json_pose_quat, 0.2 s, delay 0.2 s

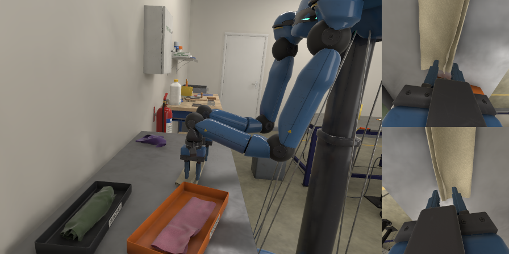R 433 -110 38, -1 0 -100, 100 -7 -1, 34. L 461 102 39, -2 1 -100, -99 14 2, 34. Base. Camera 418 998 469, 7 -97 -24, -100 -8 5
{"right": {"position": [0.433, -0.110, 0.038], "rotation": [0.006, -0.731, -0.683, 0.004], "gripper": 0.034}, "left": {"position": [0.461, 0.102, 0.039], "rotation": [0.006, 0.654, -0.756, -0.008], "gripper": 0.034}, "base": [0.000, 0.000, 0.000]}

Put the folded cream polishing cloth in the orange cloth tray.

{"right": {"position": [0.441, -0.110, 0.037], "rotation": [-0.022, -0.730, -0.683, -0.022]}, "left": {"position": [0.470, 0.101, 0.037], "rotation": [-0.021, 0.654, -0.756, 0.023]}}
